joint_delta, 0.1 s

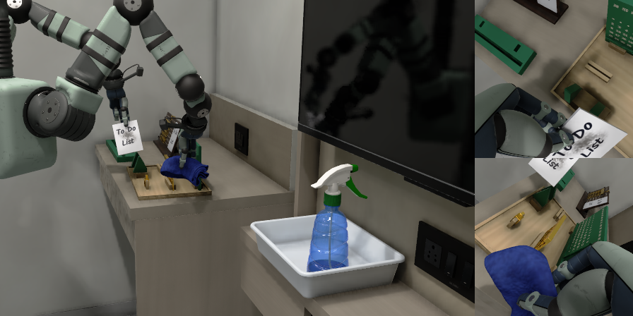R joints 157 15 -48 127 -50 -24 -73, 369 -322 117, -2 2 -100, 68 73 0, 8, tips 26 19 105, 18 42 105, 3 36 105, -10 38 102. L joints 149 -3 46 101 34 -40 62, 445 -31 175, -26 -46 -85, -65 -57 51, 0, tips 13 -33 105, 21 -44 106, 5 -45 105, -8 -36 47. Torso joints 614. Base. Camera -757 -1220 507, 81 53 -25, 55 -84 2

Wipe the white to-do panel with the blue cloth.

R499500501499500500500492t489524493i498485494m501496497r500500500 L510501501489503480493501t502488496i498506498m500504498r500500500 B500500500
